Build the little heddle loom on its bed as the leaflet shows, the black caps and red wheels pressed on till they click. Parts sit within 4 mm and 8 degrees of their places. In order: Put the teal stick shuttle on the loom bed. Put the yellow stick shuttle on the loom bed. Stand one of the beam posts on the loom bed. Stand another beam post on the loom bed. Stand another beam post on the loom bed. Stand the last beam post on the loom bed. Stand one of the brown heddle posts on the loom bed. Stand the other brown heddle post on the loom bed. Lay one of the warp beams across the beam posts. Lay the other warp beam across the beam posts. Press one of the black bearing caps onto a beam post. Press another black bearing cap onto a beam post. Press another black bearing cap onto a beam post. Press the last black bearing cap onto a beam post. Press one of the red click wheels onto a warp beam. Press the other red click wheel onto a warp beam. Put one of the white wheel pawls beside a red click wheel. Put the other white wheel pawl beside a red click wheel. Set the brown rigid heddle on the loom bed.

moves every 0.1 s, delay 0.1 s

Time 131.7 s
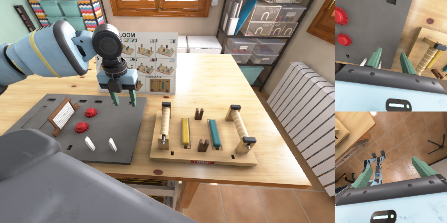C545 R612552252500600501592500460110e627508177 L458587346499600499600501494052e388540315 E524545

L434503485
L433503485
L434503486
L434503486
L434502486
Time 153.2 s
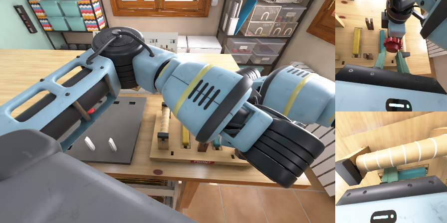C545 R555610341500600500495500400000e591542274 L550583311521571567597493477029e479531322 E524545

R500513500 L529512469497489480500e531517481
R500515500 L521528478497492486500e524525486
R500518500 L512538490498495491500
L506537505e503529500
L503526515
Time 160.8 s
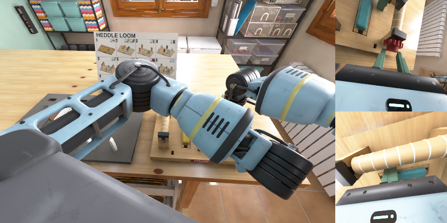C545 R555610342500600501494501400000e591543275 L564600306534577553593463495030e483547322 E524545

L500504509500499501490
hold
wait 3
L501504512
L501504514
L501504516
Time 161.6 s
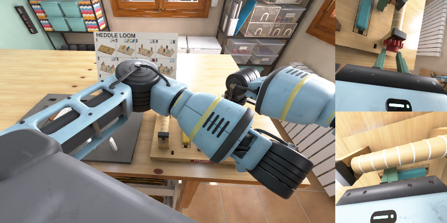C545 R555610342500600501494501400000e591543275 L564600307534578553593463495029e483546322 E524545

hold
L500503509e500497500
L500504500e504498498
L500504494e507500496
L499503490
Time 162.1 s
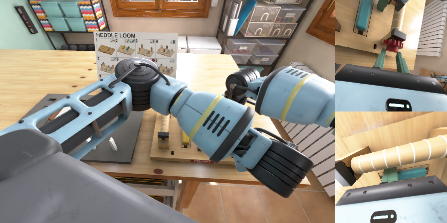C545 R555610342500600500494500400000e591542275 L564600306534578553593463495029e483546321 E524545

L500502493
hold
hold
hold
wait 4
L501503504
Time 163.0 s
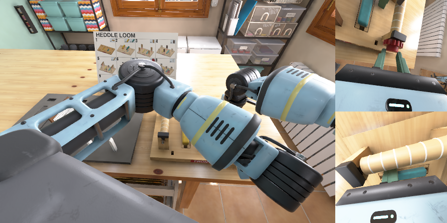C545 R555610341500600500494500400000e591542275 L564600303533577555593463496029e485546320 E524545

L501504508499500500519
L501503508
hold
hold
L500500501
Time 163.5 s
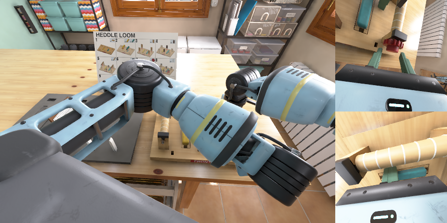C545 R555610341500600500494500400000e591542275 L564601305533577554593463496048e484546321 E524545

L497492496
L493481492
L493468494500501501500e498480501
L492461500500502503500e494473502
L483463508501506508500e485472506
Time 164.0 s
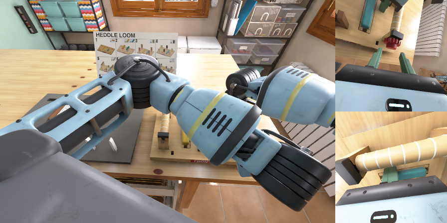C545 R555610341500600500494500400000e591542275 L561592302533577554593463495048e484542321 E524545

L471471516503510513500e475475511
L461486521504513517500e468481514
L456499523505515519500e465486514
L455505524505516520500e464489512
L454506524505516521500e464489510
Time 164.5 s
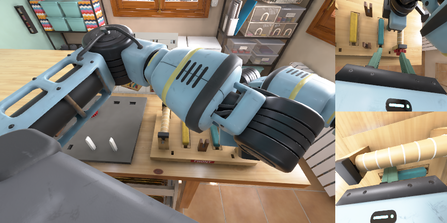C545 R555610341500600500494500400000e591542275 L545580309525581553596487475048e470530326 E524545

L453505524506516521500
L454506524505515520500
L454505524505515520500
L454506524505516521500e462491503
L454505523502516521500e461491500
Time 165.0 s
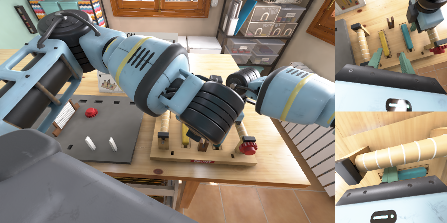C545 R555610341500600500494500400000e591542275 L519582320510582556582525448048e450525331 E524545

R500516500 L454505523500516521500e457494499
R500503500 L454505523499516520500e456496497
R500487500 L454506522498516521500e458497495
R497469500 L453505521498516521500
R490458500 L453502519499516520500
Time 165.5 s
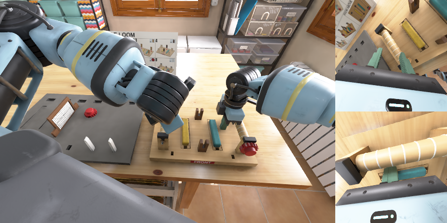C545 R555608340500600499495499400000e591541273 L494584330496583555548550428048e426522328 E524545

R474475498 L452505519499516521500
R459491500 L452505521498516521500e462503487
R452502502 L452506521498516521500e463503485
R454508501 L452505521498516521500e462503483
R469519500 L453504519496515520500
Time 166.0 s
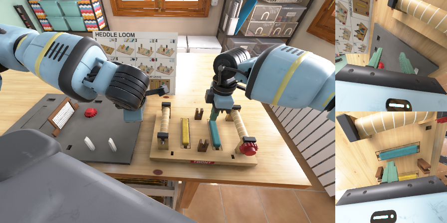C545 R539596341500600499495499400000e582535277 L468586341482581556503557418048e404523322 E524545

R486529499 L453505518493515521500
R497528499 L453505518492515521500
R500518500 L453504519492515520500
R500512500 L453504518492515520500
R500509500 L452505518492515520500
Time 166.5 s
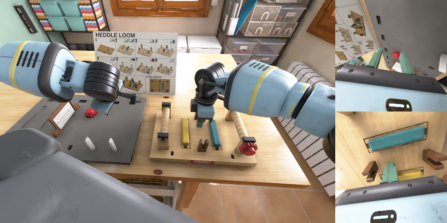C545 R531607341500600499495499400000e576541279 L443588352469579554460541418048e386529311 E524545

R500508500 L453504519492515520500
R500507500 L454505519492514520500e479521480
R500507500 L458512517492513518500e485522484
R500508500 L465522514494511515500e490519488
L478530510497507510500
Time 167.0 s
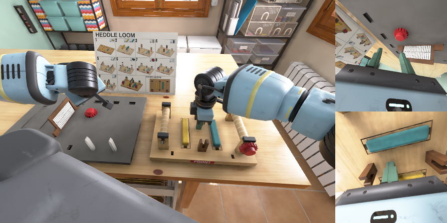C545 R531610341500600500495500400000e576543280 L418592361456574552431509429048e374538301 E524545

L490534505498503505500
L498523502
L501509501
hold
hold
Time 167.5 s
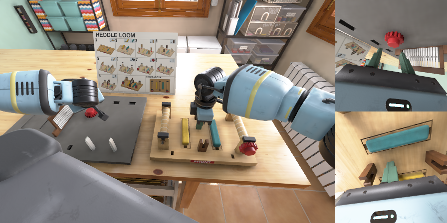C545 R531610341500600500495500400000e576543280 L412603364453571552426499433048e373542300 E524545

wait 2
L500500500
hold
L500500500
hold
L500500501
hold
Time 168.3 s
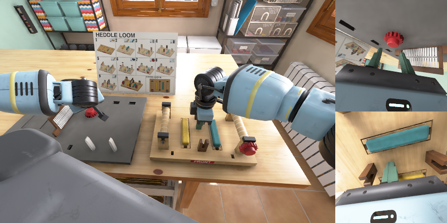C545 R531610341500600500494500400000e576543280 L412603363453571552426499433048e373542300 E524545

hold
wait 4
L501514500
L501525500500501501460e503509504
L500520500500501501460
L499507501500500500460
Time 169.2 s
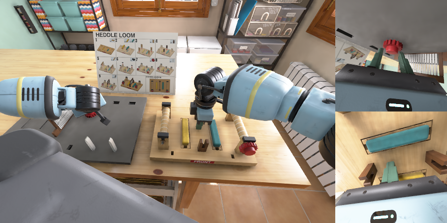C545 R531610341500600500494500400000e576543280 L412609363452571553425499434036e374544301 E524545

L500502500500500500469
L500500500
L500488500499499499500
L503474500501498498500
L514468496505495496500
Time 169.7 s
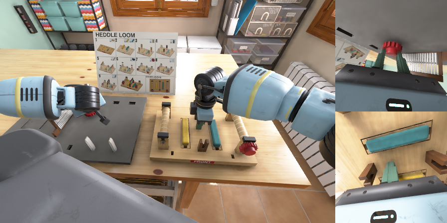C545 R531610341500600500494500400000e576543280 L412606363453571552426500433030e373544301 E524545

L527471491508491493500
L539479488512487489500
L545488485514484487500e528490530
L547492483516483486500e534491533
L547492482516482485500e539494533
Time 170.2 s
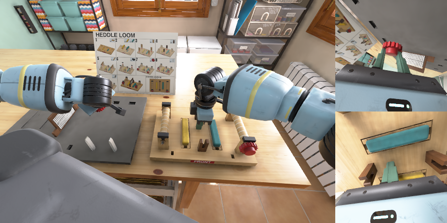C545 R531610341500600500494500400000e576543280 L430594356453568557443527422030e380541309 E524545

L546493480516482484500e544492532
L545493479516483485500e549486530
L545492477516483484500e555476527
L543491475516483483500e560467521
L540492472516483482500e564465514
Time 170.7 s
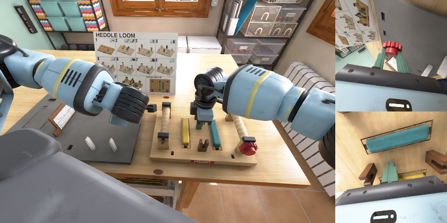C545 R531610341500600500494500400000e576543280 L455589345453563562482562424030e405534325 E524545

L538491471517484482500e564468508
L537492469517484482500e566473503
L535492467516484482500e564474497
L534491465516484481500e565473489
L532492463516485480500e566468479
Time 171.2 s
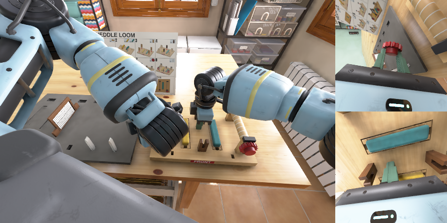C545 R531610341500600500494500400000e576543280 L474584327454557568525582448030e440517329 E524545

Re500505500 L531492462516485480500e565465469
L529493461515485481500e562463460
L527499462515486481500e561469452
L525509464514487482500e557486456
L518528475510491487500e545520483
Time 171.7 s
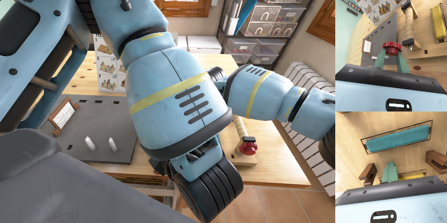C545 R531610341500600500494500400000e576543280 L490581307454551573562577485030e475500311 E524545

L510544488505495493500e534547505
Re500502500 L504544503502498496500e519545512
L502533513
L501517511
L501507505499500500500
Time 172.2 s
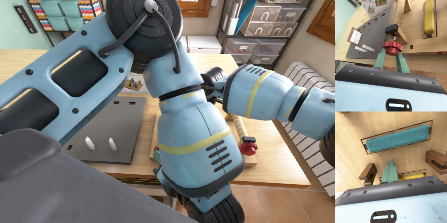C545 R531610341500600500495500400000e576543280 L494600305454550573570571496030e491515309 E524545

hold
L500500501
hold
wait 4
L501499508
L502497514
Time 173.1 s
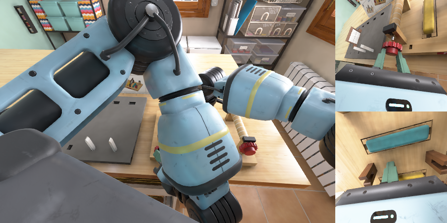C545 R531610341500600500495500400000e576543280 L494600305454550573570571495030e491516310 E524545

L500498513
L498500507
L499501504501500500500
L501501505
L501501506
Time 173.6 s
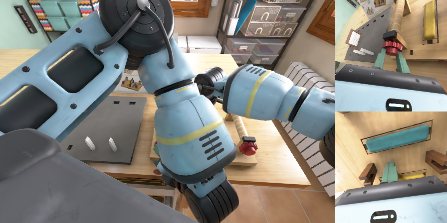C545 R531610341500600500495500400000e576543280 L494599309454550573570571496030e488515311 E524545

L501500507
hold
hold
hold
R500512500 L500500504
